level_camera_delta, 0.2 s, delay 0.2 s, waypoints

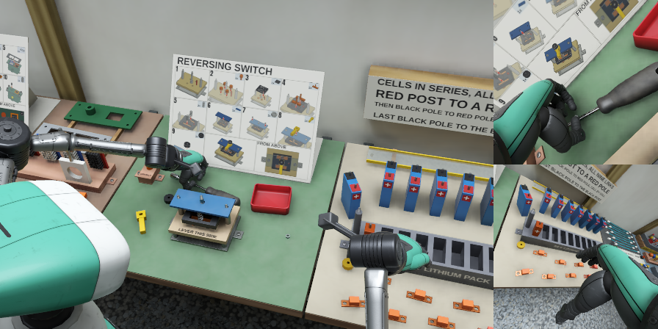R 218 858 584, 0 100 0, 68 0 73, 96, tips 15 -12 123, 21 106 124, 4 106 125, -13 107 122, -28 104 102. L -195 1071 1051, 1 100 0, -52 0 -85, 5, tips 17 -33 103, 18 -61 108, 7 -44 68, -10 -42 60, -22 -40 55. Base. Camera 1926, -4 69 72, 100 5 0

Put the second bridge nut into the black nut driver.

R501500501 L499507500499500501509t502508505i500499500m500500506r500500504l501501504 B500500500
